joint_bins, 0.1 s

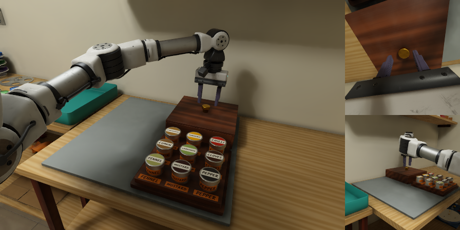R joints -5 99 86 59 84 98 125, 828 -278 982, -1 0 -100, 0 100 0, 54. Torso joints 608. Base. Camera 104 -367 1302, 84 26 -48, 32 -94 5

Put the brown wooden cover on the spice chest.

127 126 129 131 129 126 127 125 128 128 128 128
